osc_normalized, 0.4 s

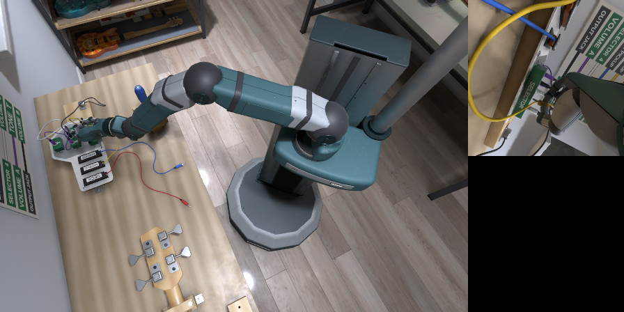R 226 -780 880, -38 -88 -28, 91 -41 6, 0, tips 17 35 106, 20 55 108, 6 45 63. Base. Camera 521 -112 1712, -41 -12 -90, -36 93 3

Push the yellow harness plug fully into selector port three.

[0.001, 0.001, -0.029, 0.000, 0.000, 0.000, 1.00, 0.000, 0.000, 0.000, 0.000, 0.000, 0.000, 0.000, 0.000, 0.000, 0.000, 0.000, 0.000]
